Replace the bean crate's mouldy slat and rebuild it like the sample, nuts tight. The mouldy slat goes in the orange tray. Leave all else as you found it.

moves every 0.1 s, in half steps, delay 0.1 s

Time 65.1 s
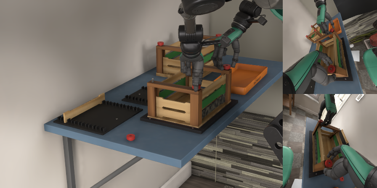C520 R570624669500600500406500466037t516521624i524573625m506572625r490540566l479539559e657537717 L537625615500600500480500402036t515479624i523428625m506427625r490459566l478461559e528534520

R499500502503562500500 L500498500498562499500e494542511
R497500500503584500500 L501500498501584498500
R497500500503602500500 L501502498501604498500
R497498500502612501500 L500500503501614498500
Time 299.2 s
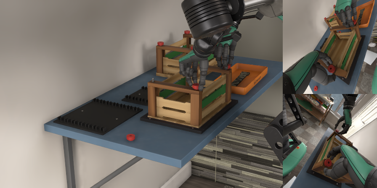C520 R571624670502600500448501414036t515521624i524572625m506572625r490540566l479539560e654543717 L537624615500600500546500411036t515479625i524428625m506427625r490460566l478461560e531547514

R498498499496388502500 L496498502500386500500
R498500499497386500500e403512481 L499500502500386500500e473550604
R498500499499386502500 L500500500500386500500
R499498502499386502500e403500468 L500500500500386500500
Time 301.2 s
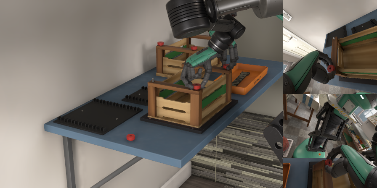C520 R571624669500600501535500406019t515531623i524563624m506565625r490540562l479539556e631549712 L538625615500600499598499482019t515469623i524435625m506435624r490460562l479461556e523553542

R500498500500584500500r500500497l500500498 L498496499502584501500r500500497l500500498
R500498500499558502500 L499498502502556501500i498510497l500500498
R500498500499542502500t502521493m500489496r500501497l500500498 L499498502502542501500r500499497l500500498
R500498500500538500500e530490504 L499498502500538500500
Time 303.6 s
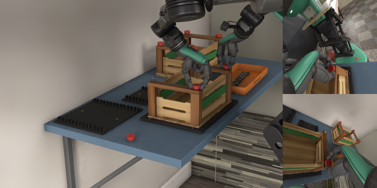C520 R570624669499600499460500592018t515530624i524562624m506564625r490542556l478541551e642569710 L537625616500600501401500514019t516469624i524435625m506436624r490457556l478458551e522544545

R502498501503572497500e407444491 L503498500497572500500
R502498501503540497500 L503496500499540502500
Re478480498 L503496500499516502500t499480493i498511497
hold
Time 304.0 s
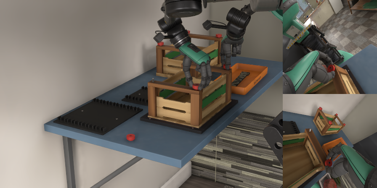C520 R570624669499600501502499600018t514530624i524562624m506564625r490542556l478541551e626565706 L537625616501600501416500554019t516469624i524435625m506436624r490457556l478458551e522544557

Lt498487496i499508498m501504498
Rt503522492r500501500l500501500 Lt499485495
Rt503521493m500490496 Lt499483495i499509497m500505498
Rt501510497i499496499m500495498 L503496497t500492498i499504499m500503499
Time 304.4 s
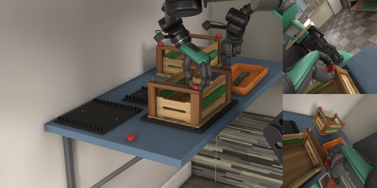C520 R570624669499600501502499600018t515530624i524562624m506564625r490543556l478542551e625564706 L537625616500600500416500555019t514470624i524435625m507435625r490457556l478458551e522544558

R504496501t499500500i500501500m500500501r500499500l500499500e497490503 L502496494t501500500i499500500m499501500
R504496501500494500500t500499500m500501500e497478507 L502496494500492500500t501501500i500498500m500499500
R504498501500482500500t500499500i500502500m500502500e501472511 L501496496499482502500t501501500i500498500m500499500
R502498501498454499500t500499500i500502500m500503500 L500496497500454500500t501501500i500497500m500498500
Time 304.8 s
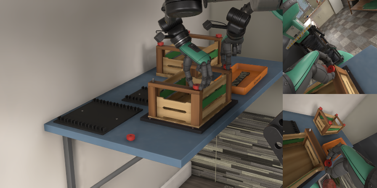C520 R570624669499600501499499600022t515527624i524564625m506565626r490542556l478541551e625562707 L537625615500600500414500551023t514472624i524434625m506434625r490457556l478458551e522544557

R502498501498418499500t499498500i500503500m500504500 L501498498500418500500t501502499i500496500m500497500e499500438
R503498500498396499500t499494500i500506501m500506500r500499504l501498502 L501500498500394500500t501506500i500495500m500494500r500500503l500500502
R503498500499388502500i500506501l501499505 L500500500500386500500m500496500r500501504l501502505e509496402
R501500498499386502500r500499507l501499504 L500500500500386500500m500497500r500504505l500501503
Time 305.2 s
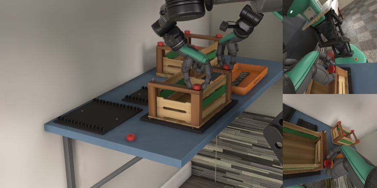C520 R571624669501600500443500582032t515523624i524568625m506570625r490541558l478540552e634554712 L537625615500600500400500494032t515476624i524429625m506430625r490457557l478458552e522544545

R501498498499384502500t500499500i500502500m501501500 L500498500502386501500r500502505l501502505e522488402
R501498498497392500500i500501500r500500504l500500502 L500500497503392500500r500500504
R501498498496402502500 L498500499503402500500r500499504l501501504
R500498500496410502500r500500502l500500502 L498500499502412501500r500500502e520476449
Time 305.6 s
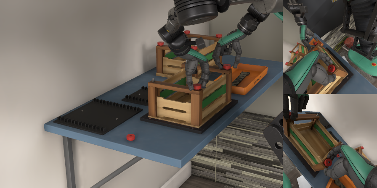C520 R571624669501600501401501517036t515521624i524572625m506572625r490541564l479539556e655546717 L537625615500600500435500424036t515479624i524428625m506428625r490459563l479461558e526542526

R499498502497422503500l500500502 L502498501500422500500r500500502
R497498500497432503500r500500502e497466500 L503498503501432498500r500501501e515502469
R499498502499438502500l500500502 L503498500501438498500e519528467
R499498502499440502500 L501500498500438500500e518538471
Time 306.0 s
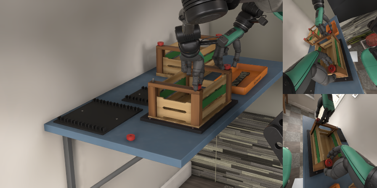C520 R571624669500600500407500463036t515521624i524572625m507572625r490541566l478539558e660540717 L537624615501600500483500402036t515479624i524428625m506428625r490460566l479461559e529539517

R497498500500442500500e482494501 L498500499502438501500
R497500500500442500500e489524501 L497500500502440501500
R503500500498440499500e492538501 L499498502502442501500
R502500501497430500500e477538500 L500498503500432500500
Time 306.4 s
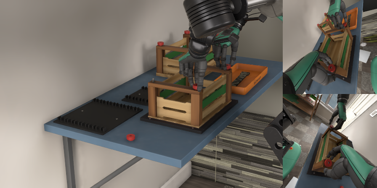C520 R571624669500600501430501428036t515521624i524572625m507572625r490541566l478539559e656538717 L537625614501600500525500403036t515479624i524428625m506428625r490460566l479461559e532546512

R500500500499410502500 L500500500500410500500
R498498499499394502500 L497500500500392500500
R498498499499388502500 L499500502502386501500e468546590
R498500499498386499500 L499500502500386500500
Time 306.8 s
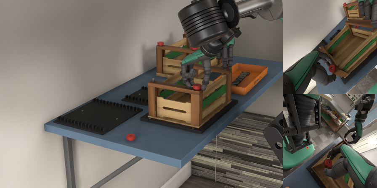C520 R571624670499600501489501401036t515521624i524572625m507572625r490541566l478539559e647545716 L537625615501600500580499439036t515479624i524428625m506428625r490460566l479461559e530553519

R500500500500386500500e399504472 L500500500500386500500
R500500500500386500500 L503500500498386499500
R502500501502388501500e414496464 L503500500497388500500e498540604
R500500500503410500500 L503500500496410499500e492500586
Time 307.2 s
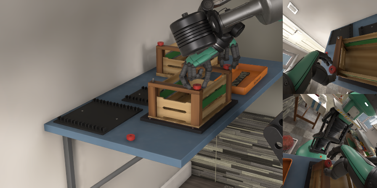C520 R571624669499600499565500424036t515521624i524572625m507572625r490541566l478539559e627546711 L537625615500600502599499517036t515479624i524428625m506428625r490460566l479461559e526564540

R499500502503452500500 L499498502497454500500
R500500503 L500498500497486500500
hold
hold
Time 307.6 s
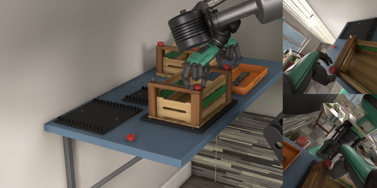C520 R571624669500600500585500448036t515521624i524572625m507572625r490541566l478539559e619546707 L537625615500600500589500546036t515479624i524428625m506428625r490460566l479461559e526564551

L500500500
Rt500503500i500497500m500497500 Lt500498500i500502500m500502500
R498502499t500508500i500492500m500492500 L500504503t500492500i500507500m500507500e496490505
R500504497i500494500m500494500 L502506504t500488500i500511500m500511500e495488509
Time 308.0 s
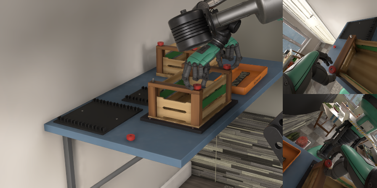C520 R571624669500600500585500448033t515522624i524570626m507571625r490541566l478539559e619545707 L537625615500600500589500546034t515478624i524429625m506429625r490460566l479461559e526564551

Rt501507499i499497499m500497499r500500499 L502504504t500495499i500502500m500502500e497492507
R500500500500504500500t502515496i499494498m499494497r500500497l501500498 L502502501500502500500t501489497i499503499m500502499r500499498l500500498e497494500
R498498499500524500500t502523493i498490497m499490496 L500500500500524500500t502482493i499505497m500505496r500500497e492476491
R501500498500552500500t502523492i499490497r500500497l501501497 L498500499500552500500t502480493i499508497m500508496l501500497
